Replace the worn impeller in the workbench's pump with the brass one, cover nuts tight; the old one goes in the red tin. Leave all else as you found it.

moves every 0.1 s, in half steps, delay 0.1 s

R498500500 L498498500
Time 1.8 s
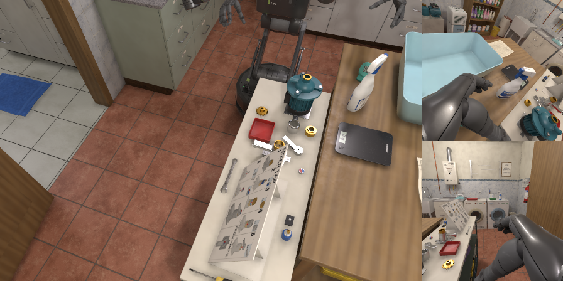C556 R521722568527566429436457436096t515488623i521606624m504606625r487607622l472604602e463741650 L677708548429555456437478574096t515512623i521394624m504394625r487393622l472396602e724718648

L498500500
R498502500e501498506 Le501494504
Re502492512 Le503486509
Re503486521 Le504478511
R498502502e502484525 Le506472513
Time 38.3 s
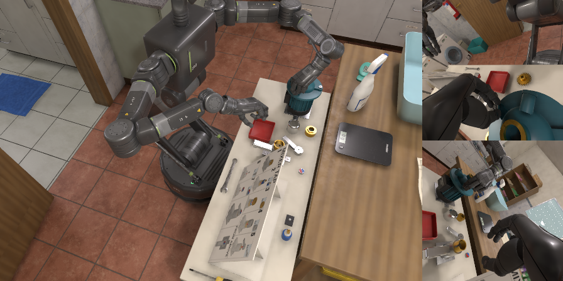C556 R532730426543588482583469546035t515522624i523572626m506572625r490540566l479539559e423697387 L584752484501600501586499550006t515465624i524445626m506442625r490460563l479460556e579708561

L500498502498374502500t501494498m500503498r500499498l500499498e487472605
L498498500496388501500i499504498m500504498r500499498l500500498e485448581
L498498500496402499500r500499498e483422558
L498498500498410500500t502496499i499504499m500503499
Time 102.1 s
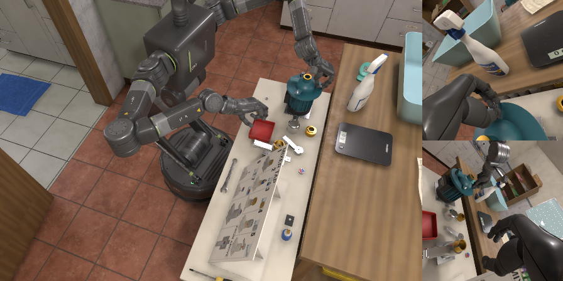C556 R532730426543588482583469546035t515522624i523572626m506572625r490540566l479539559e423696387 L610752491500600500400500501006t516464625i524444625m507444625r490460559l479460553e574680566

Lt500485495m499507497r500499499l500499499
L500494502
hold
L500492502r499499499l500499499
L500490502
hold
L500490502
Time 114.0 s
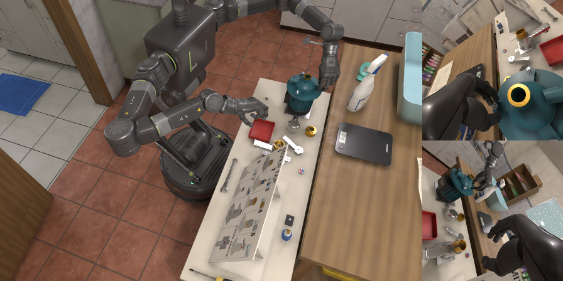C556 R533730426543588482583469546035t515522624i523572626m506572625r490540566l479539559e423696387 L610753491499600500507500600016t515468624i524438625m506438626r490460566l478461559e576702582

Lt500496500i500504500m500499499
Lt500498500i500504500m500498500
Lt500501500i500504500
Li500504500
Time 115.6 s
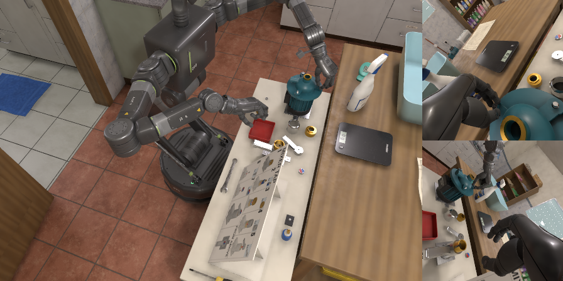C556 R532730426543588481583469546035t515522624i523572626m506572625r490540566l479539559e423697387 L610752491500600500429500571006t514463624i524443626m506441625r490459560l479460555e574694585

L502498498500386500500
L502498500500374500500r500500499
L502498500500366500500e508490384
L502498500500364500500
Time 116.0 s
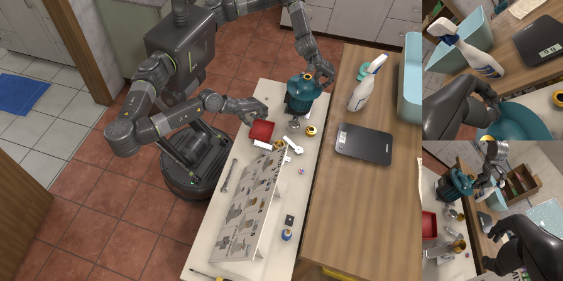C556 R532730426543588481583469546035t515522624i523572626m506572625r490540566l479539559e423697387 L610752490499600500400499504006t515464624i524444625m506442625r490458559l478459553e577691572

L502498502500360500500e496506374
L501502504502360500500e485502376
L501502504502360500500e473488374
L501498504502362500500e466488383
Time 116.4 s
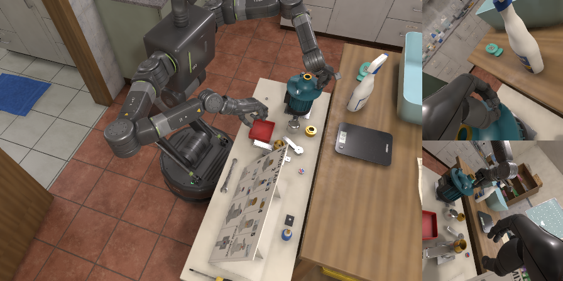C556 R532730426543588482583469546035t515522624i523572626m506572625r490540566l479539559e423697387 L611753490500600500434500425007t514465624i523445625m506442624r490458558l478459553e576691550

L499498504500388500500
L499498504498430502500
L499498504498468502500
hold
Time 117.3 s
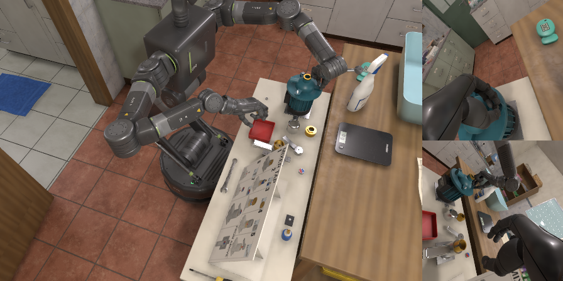C556 R532730426543588482583469546035t515522624i523572626m506572625r490540566l479539559e423697387 L611752490500600500494500400007t514464624i524444625m506442625r490458558l478459553e572691532

L499494504498550500500i500499500e509474534
L499496504498584500500t500501500i500498500m500498500
L499496504500606500500t500502500i500497500m500497500e510454575
L497500504500612500500t500503500i500496500m500496500
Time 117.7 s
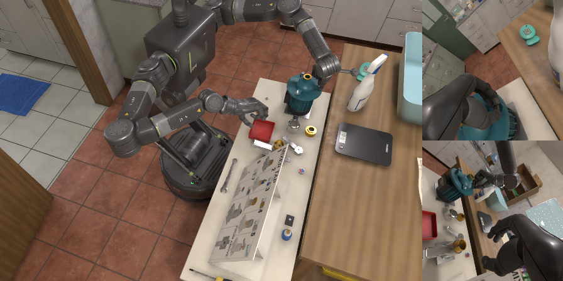C556 R532730426543588482583469546035t515522624i523572626m506572625r490540566l479539559e423696387 L611752490500600500466500406010t514467624i524443625m506440625r490458558l478459553e573687538

L498500502500612500500t500503499m500498500
L498502502500612500500t500502500m500499500e509482597
L500502502500612500500i500497500m500499500r500501503l500500502
L498502502500606500500t501501500r500502503l500500503
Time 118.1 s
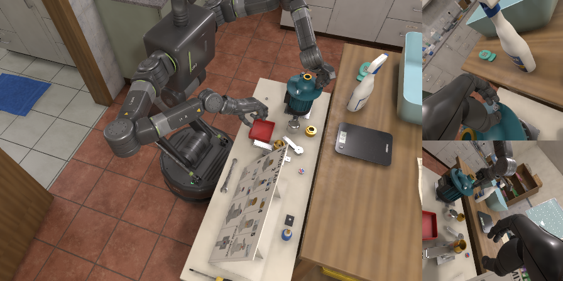C556 R532730426543588482583469546035t515522624i523572626m506572625r490540566l479539559e423696387 L611752491500600500412500453017t514470624i524439625m506437625r490458558l478459553e575682554

L498500502500572500500t501500500m500499501r500502504l501502505e501504569
L498498502498534500500t501497500i500501501m500502501r500500505l501502505
Lt500495500i500503500m500504500
Li500504500m500505500
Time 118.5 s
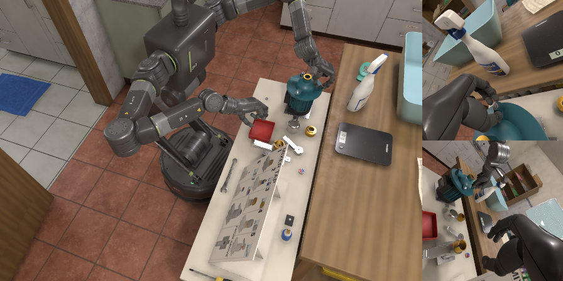C556 R532730426543588482583469546035t515522624i523572626m506572625r490540566l479539559e423696387 L611753491500600500400500501018t515470624i524437625m506436625r490460564l479461558e575682567

Lt500496500i500505500m500505500r500500501
Lt500496500m500505500
Lt500501500i500504500m500505500
Li499500500m500506500
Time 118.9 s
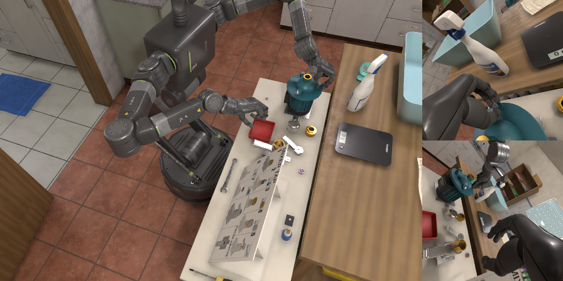C556 R532730426543588482583469546035t515522624i523572626m506572625r490540566l479539559e423696387 L611752490500600500400500501009t515466625i524442626m506443626r490460566l479461560e575682567

Lt500494498i499502499m500502499l500500499
Lt501487496i499504498m500502497r500500497l500500498
Lt501483495i499507498m499503497l501500497
Lt501490497i499505498m499503498r500500497
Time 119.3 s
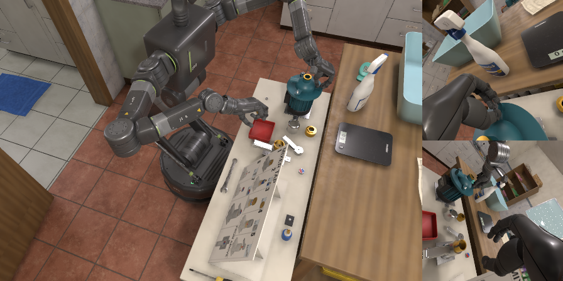C556 R532730426543588482583469546035t515522624i523572626m506572625r490540566l479539559e423696387 L611753491500600500400500501006t515465624i524442625m506445625r490460565l479461559e575682567

Lr500500497l501499497
Li499506498m500503499r500500497
Lr500500497l500500498
L500496502t502490497r500500497l500500498
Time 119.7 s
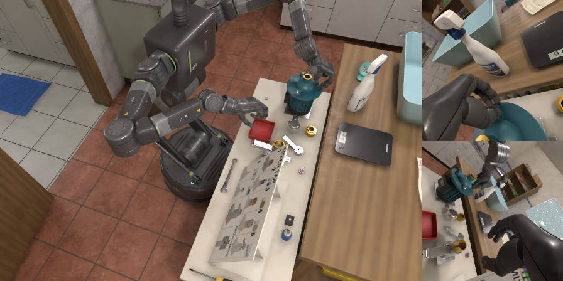C556 R532730426543588482583469546035t515522624i523572626m506572625r490540566l479539559e423696387 L610753490500600500400500501005t515464624i524442625m506445625r490460561l479460555e575682567

L500494502l500500498
Lr500499498l500499498
Lt501489497m500504498r500499498l500499498
Li499506498
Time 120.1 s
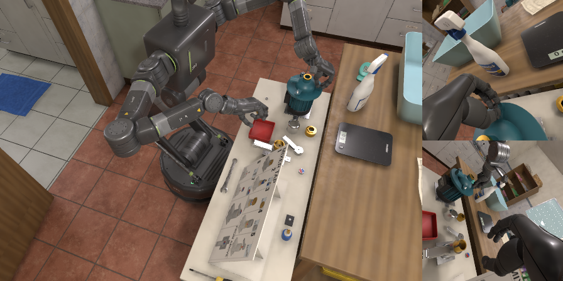C556 R532730426543588482583469546035t515522624i523572626m506572625r490540566l479539559e423696387 L610752491500600500400500501005t515464624i524443625m506445625r490460558l479460553e575682567

Lr500499499l500499499
L500496502
Lt500488496i498506498r499498499
L500494502
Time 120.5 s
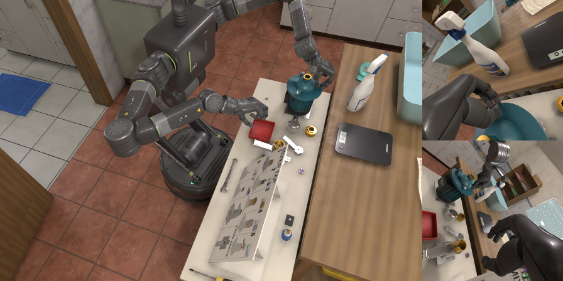C556 R532730426543588482583469546035t515522624i523572626m506572625r490540566l479539559e423696387 L610752491500600500400500501004t515464624i524443625m506445625r490459557l478459551e575682567

L500494502t501487496i498507498
L500494502m500505498
hold
L500496502t501487495
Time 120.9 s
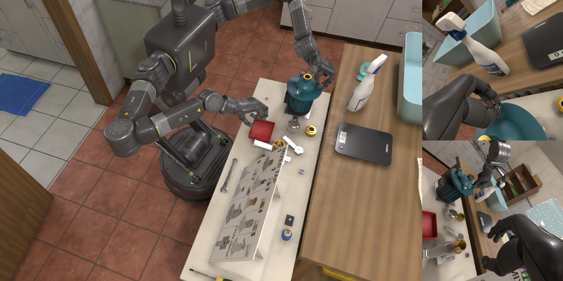C556 R532730426543588482583469546035t515522624i523572626m506572625r490540566l479539559e423696387 L610751490500600500400500501004t515463624i524443625m506445625r490457556l478459551e575682567

hold
hold
L500482502500502500500
L500464502500506500500
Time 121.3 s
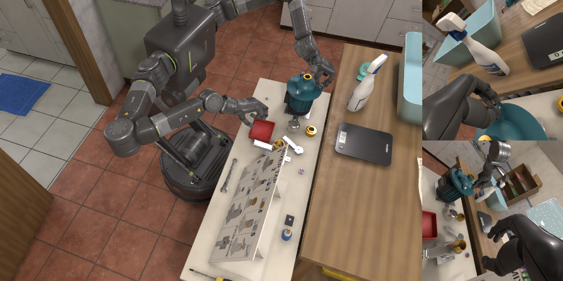C556 R532730426543588482583469546035t515522624i523572626m506572625r490540566l479539559e423696387 L610751491500600500400500501004t515463624i524443626m506445625r490457556l478459551e575682567

L493436507500522500500e489474533
L479424519500540498500e483470558
L446436544499556496500e477486606
L416464572497564491500e470510639
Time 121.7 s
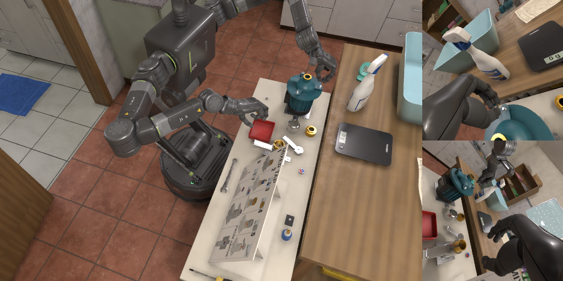C556 R533730426543588482583469546035t515522624i523572626m506572625r490540566l479539559e423696387 L609742491500600500401500514004t515463624i524443626m506445625r490457556l478459551e573678573

L394488591498566489500e459532654
L388498594498566489500e447546654
L386504593500564490500
L386504591499564492500
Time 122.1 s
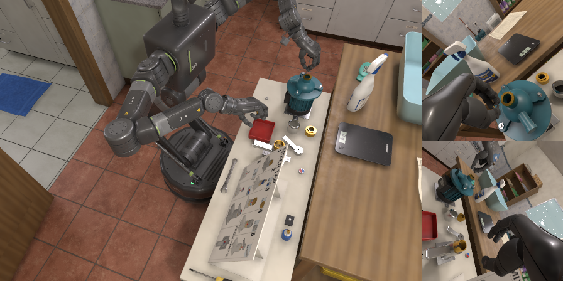C556 R532730426543588482583469546035t515522624i523572626m506572625r490540566l479539559e423696387 L592737506507600497415507553004t515463624i524443626m506445625r490457556l478459551e566682599

L390508592504570503500
L395516589506576513500
L414548571503576519500
L435584552499568516500
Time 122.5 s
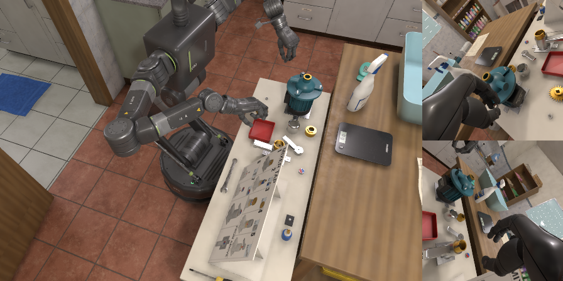C556 R532730427543588482583469546035t515522624i523572626m506572625r490540566l479539559e423696387 L571739522506600496446507584004t515463624i524443626m506445625r490457556l478459551e550699623

L465618529501548506500
L486634512503530494500
L496642501506520491500
L498638500507518493500
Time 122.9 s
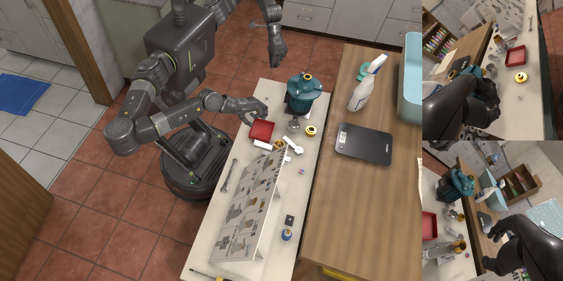C556 R532730427543588481583469546035t515522624i523572626m506572625r490540566l479539559e423696387 L562758529500600495478504597004t515463624i524443626m506445625r490457556l478459551e541709631

L498622500507518497500
L500602500506516503500e542496466
L502574498503512505500e531506472
L502554498
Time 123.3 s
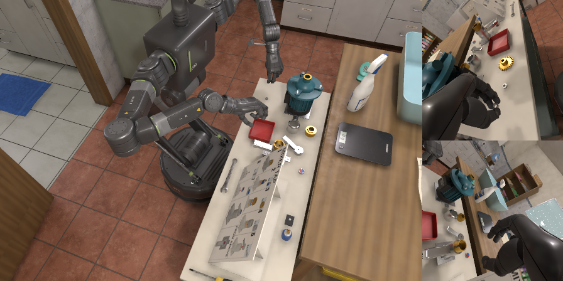C556 R532730427543588481583469546035t515522624i523572626m506572625r490540566l479539559e423696387 L562782529502600499489501599004t515463624i524443626m506445625r490457556l478459551e548706626

L500538498500504500500
L500532500
L498520500
Lt501490497i499506498
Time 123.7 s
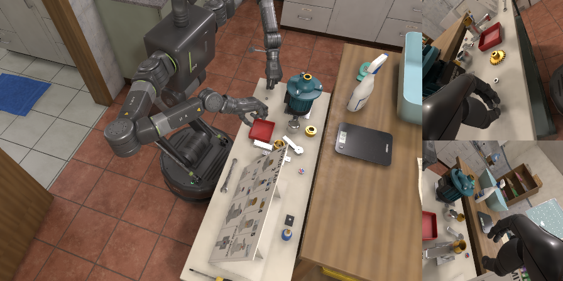C556 R532730427543588481583469546035t515522624i523572626m506572625r490540566l479539559e423697387 L562791529500600500493500600004t515463624i524443626m506445625r490457556l478459551e552708622

Lt500497499i500502499m500502499
Lt500501500i500499500m500499500
Lt500501500i499499500m500498500
Lt500501500i499498500m500498500
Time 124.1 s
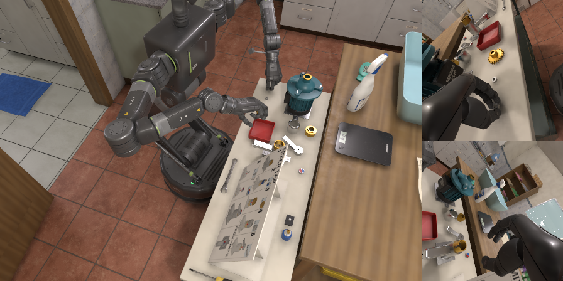C556 R532730427543588481583469546035t515522624i523572626m506572625r490540566l479539559e423697387 L562792529500600500493500600006t515464624i525442626m506445625r490457556l478459551e552708622

Lt500502500i500498500m500497500
Lt500506500i500494500m500493500r500501501l500501501
Lt500506500i500494499m500492500r500503503l500501504
Lt500504500i500496499m500495500r500502506l500501503
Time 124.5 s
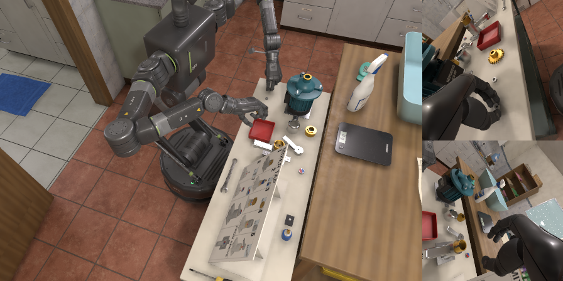C556 R532730427543588481583469546035t515522624i523572626m506572625r490540566l479539559e423697387 L562792529500600500493500600013t515467624i524439626m506440625r490458556l478459551e552708622

Li500499500l501501505
Ll501501504
Lr500500502l501501504
Lr500500502l500500502
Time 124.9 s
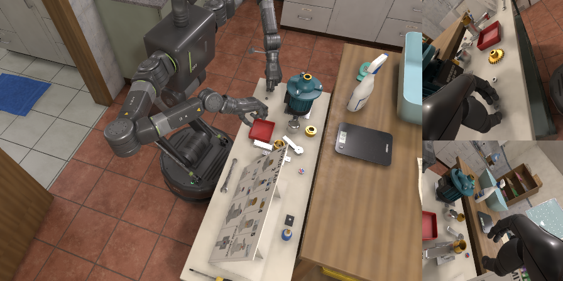C556 R532730427543588481583469546035t515522624i523572626m506572625r490540566l479539559e423697387 L562792529500600500493500600021t515471624i524435625m506435625r490460562l478460557e552708622

Lr500500502l500500502
Lr500500502
Lr500500502
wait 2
L502500498
hold
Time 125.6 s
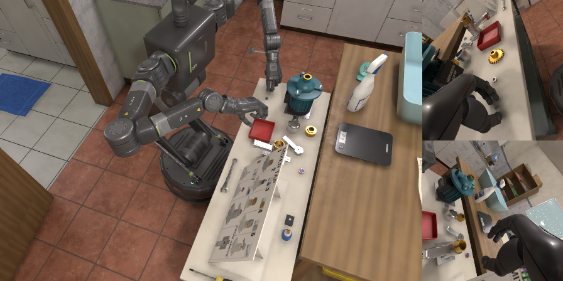C556 R532730427543588481583469546035t515522624i523572626m506572625r490540566l479539559e423697387 L562792529500600500493500600021t515471624i524435626m506435625r490460566l478461560e552708622

hold
hold
L498468500498496498500
L498434500497494493500
L498394500494490489500
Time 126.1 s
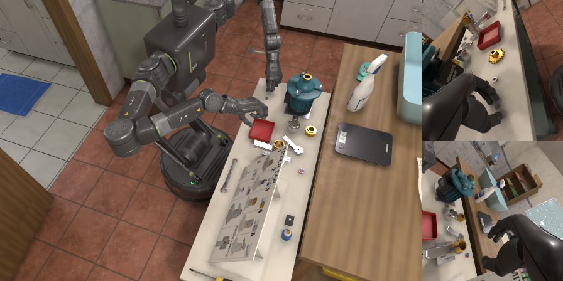C556 R532730427543588481583469546035t515522624i523572626m506572625r490540566l479539559e423697387 L562791529501600500492500600021t515471624i524435626m506435625r490460566l478461560e552708622

L498376500494490489500
L500364502492494497500e452496537
L502364500493498505500
L509362495493496505500
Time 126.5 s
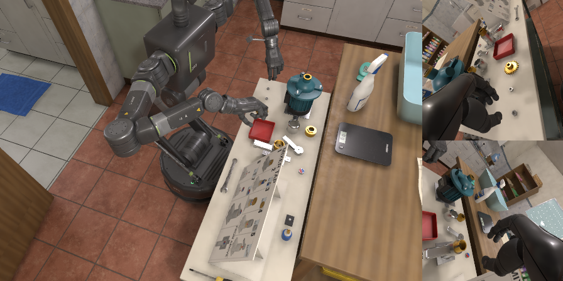C556 R532730427543588481583469546035t515522624i523572626m506572625r490540566l479539559e423697387 L562769529507600496487505599021t515471624i524435626m506435625r490460566l478461560e542708630

L518370489496488501500
L549398473497470493500
L582432456500454490500
L611466441502450498500
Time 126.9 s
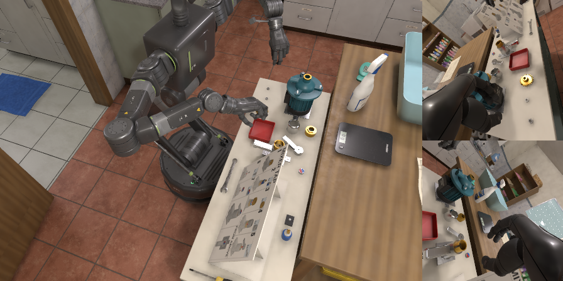C556 R532730427543588481583469546035t515522624i523572626m506572625r490540566l479539559e423696387 L566746527507600493479508597021t515471624i524435626m506435625r490460566l478461560e542706630

L622486434504454511500
L619508438507460517500
L604522446508466515500
L564538466505478509500e539488445
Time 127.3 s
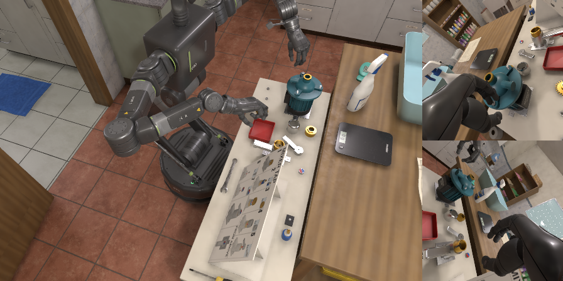C556 R532730427543588481583469546035t515522624i523572626m506572625r490540566l479539559e423696387 L587742517504600497451504587021t515471624i524435626m506435625r490460566l478461560e558699616

L529548484
L504548499500498500500
L498538502t500498500i500503500m500502500
L498522502t500496500i500505500m500504500
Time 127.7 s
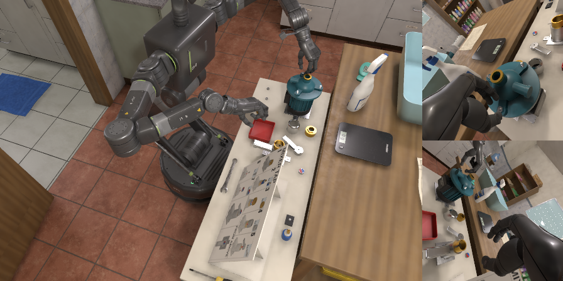C556 R532730426543588482583469546035t515522624i523572626m506572625r490540566l479539559e423696387 L595750512500600500442500582021t515471624i524435626m506435625r490460566l478461560e563698609

Li500506500m500504500
Lt500497500i500506500m500504500
Lt500497500i500506500m500504500
Lt500497500i500506499m500504500
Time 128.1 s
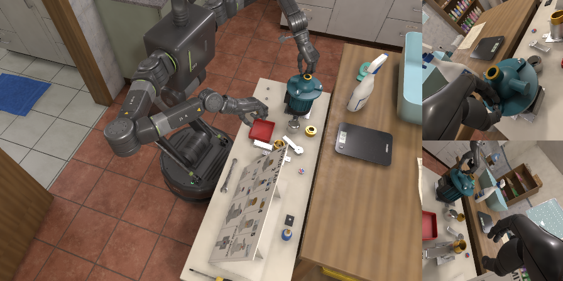C556 R532730426543588482583469546035t515522624i523572626m506572625r490540566l479539559e423696387 L595753513500600500442500582012t515467624i524441626m506440625r490460566l478461560e563699609

Lt500497500i500506499m500505500
Lt500496500i500502500m501500500
Lt500497499i499501499m500501499l501500499
Lt500495498i499502499m500502498r500500497l501500497
Lm500503498
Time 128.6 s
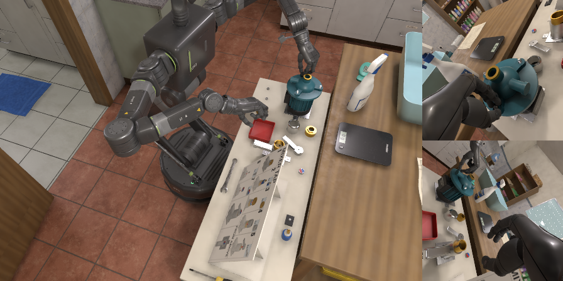C556 R532730426543588482583469546035t515522624i523572626m506572625r490540566l479539559e423696387 L595752513500600500442500582006t515465624i524446626m506442625r490460566l478461560e563699609

Lt500494499i499504499m500504499r500500497l501500497
Lr500500497l500500498
Ll500500498
Lr500499497l500500498
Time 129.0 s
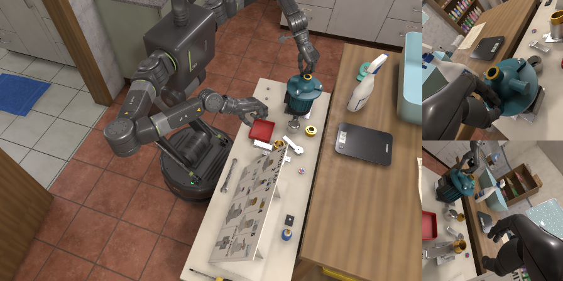C556 R532730426543588482583469546035t515522624i523572626m506572625r490540566l479539559e423696387 L595752513500600500442500582004t515464624i524447625m506444625r490460562l479461556e563699609

Ll501499498
L500500500500482500500
L500500500500448500500
L500500500500418500500r500499499l500499499
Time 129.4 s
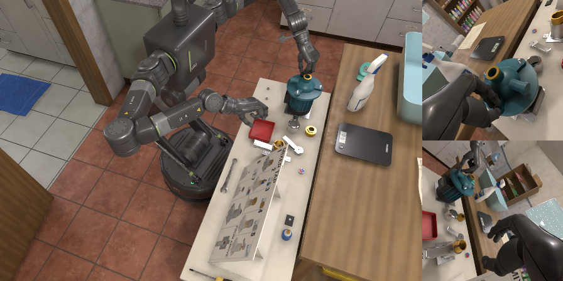C556 R532730426543588482583469546035t515522624i523572626m506572625r490540566l479539559e423696387 L595752513500600500440500580003t515464624i524447625m506443625r490459559l479460554e563699609

L500502500500396500500
L500502498500382500500t501494498m499506498
L500502498500374500500e549482392
L502502498502374500500
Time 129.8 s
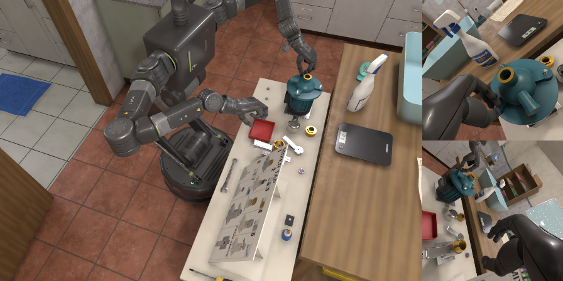C556 R532730427543588481583469546035t515522624i523572626m506572625r490540566l479539559e423696387 L595752513499600499405500531001t514463624i523449625m506444625r490458558l479459553e569698600

L502502500502372500500e538484376
L500504500502372500500e527470379
L500504500502374500500i500502500m500502499e511444382
L500504500502372500500e498422386
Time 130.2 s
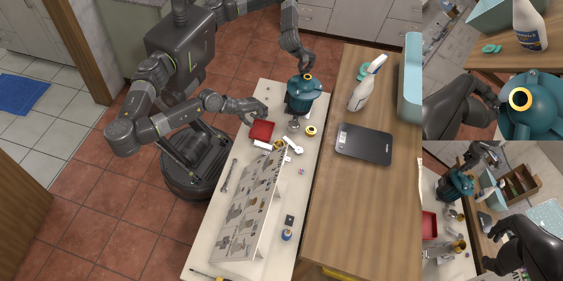C556 R532730426543588481583469546035t515522624i523572626m506572625r490540566l479539559e423696387 L596752513500600499412499453000t514462624i523449624m506445625r490458558l479459553e576694579

L500504502502372500500e488424397
L500502502502376500500e487448417
L500502502500408500500m500504498
L500502502500448500500t502497500m500503499
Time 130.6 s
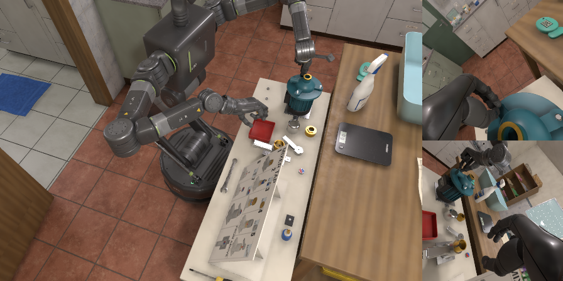C556 R532730426543588482583469546035t515522624i523572626m506572625r490540566l479539559e423696387 L596752512500600500474500404000t514462623i524450625m506444625r490458558l479459553e575681560

L499502504500484500500t500499500m500502499
L500500502500508500500t500501500i500499500m500499500
L500500502500548500500t500501500i500498500e496484515
L500498502500590500500t500502500i500497500m500497500
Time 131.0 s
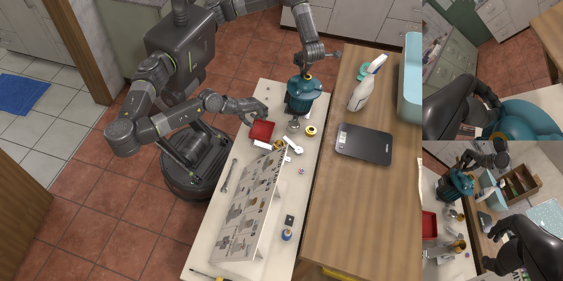C556 R532730426543588482583469546035t515522624i523572626m506572625r490540566l479539559e423696387 L596752513500600500494500400000t513462624i523451625m506444625r490458558l479459553e575681558

L498498502500618500500t500503500i500497500m500497500
L498498502500624500500t501506500i500493500m500495500r500500501l500500501e492484574
L498498502500626500500t501508500i500489501m500494500r500501504l500502503
L498498502500626500500t501505500i500490501r500501505
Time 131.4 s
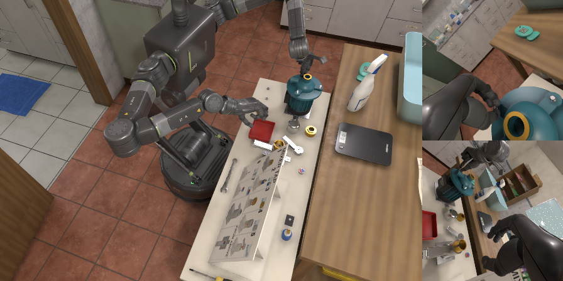C556 R532730426543588482583469546035t515522624i523572626m506572625r490540566l479539559e423696387 L596752512500600500434500425008t514466624i523446624m506440625r490458559l479459553e574678567

L496498501500626500500r500501504l500500502e485530621
L498498502500624500500l500500502
L500498502500624500500t501500501r500500502
L500500502498622500500r500500502l500500502
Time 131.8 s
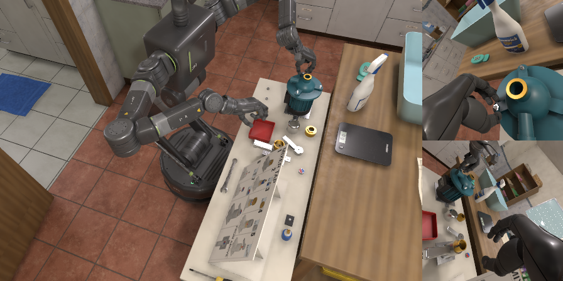C556 R532730426543588482583469546035t515522624i523572626m506572625r490540566l479539559e423696387 L595752512500600500400500496020t514471624i523436625m506436625r490460564l478460556e571681588

L500500502498612500500e463536591
L500500502498600500500l501500502
L500500502500586500500t500496500i500503500m501503500
L502500500500556500500t500494500i500505500m501505500
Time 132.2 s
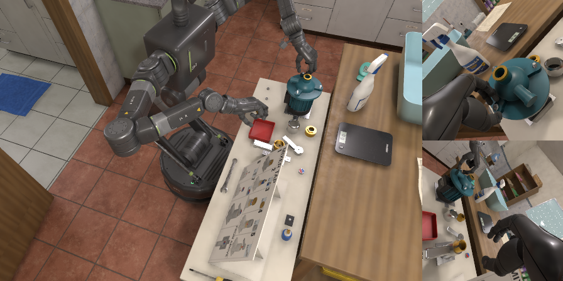C556 R532730427543588481583469546035t515522624i523572626m506572625r490540566l479539559e423696387 L595752513500600501424500565020t515471625i523436625m506436625r490460566l478460559e564688605

L502500500498526500500t500494500i500505500m500505500
Lt500494500i500506500m500505500
Lt500499500i500505500m500505500
Li500506500m500505500
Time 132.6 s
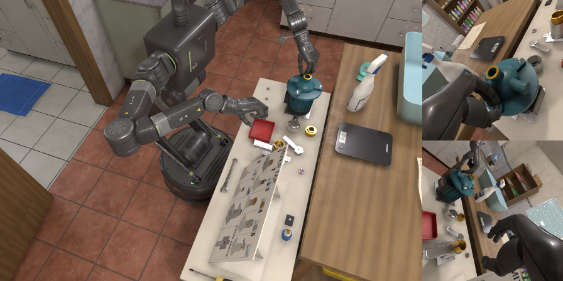C556 R532730426543588482583469546035t515522624i523572626m506572625r490540566l479539559e423696387 L595752513500600500442500582009t515465625i524442626m506441625r490460566l479460559e562690608

Lt500495498i500502499m500501499
Lt500490497i499503498m500502498r500500498l500500498
L498500500502496500500r500500497
L498500500502468500500t501491498l500500497e507506493
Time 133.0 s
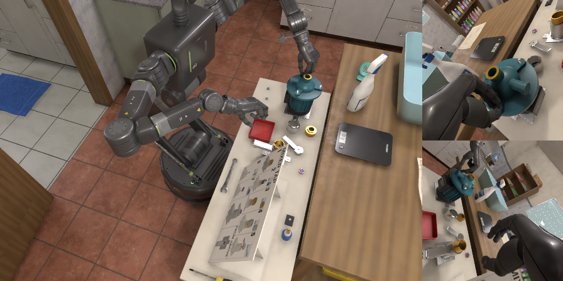C556 R532730426543588482583469546035t515522624i523572626m506572625r490540566l479539559e423696387 L595752513500600500442500582006t515465625i524445625m507443625r490460565l479460559e563690608

L500500498500436500500m499503499r500500497e518520478
L500500498500408500500r500500497l500500498
L502500498500390500500t502493498r500500497l500500498
L502500498500378500500
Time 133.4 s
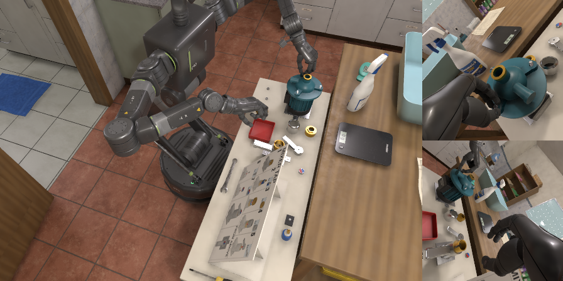C556 R532730427543588481583469546035t515522624i523572626m506572625r490540566l479539559e423696387 L595752513499600500419499558004t515463625i524444625m506443625r490460561l479460556e565692605

L502500498500374498500r499499498l500499498
L502500498500374498500e537472380
L502500500502374500500
L502500500502374500500r500498499e520484384
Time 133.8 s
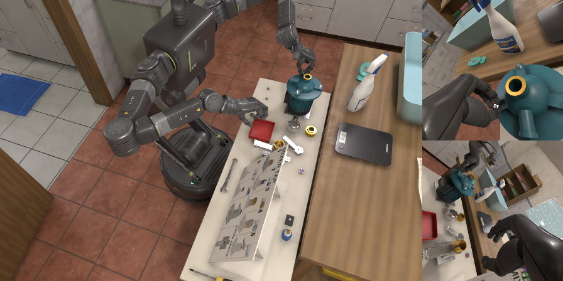C556 R532730426543588481583469546035t515522624i523572626m506572625r490540566l479539559e423696387 L595752512500600499401500483004t515463625i524445625m506444625r490459559l478459553e573689586

L502502502502372500500e508468388
L502502502502372500500e498460396
L501500504502372500500e492460412
L501500504502386500500e494482434
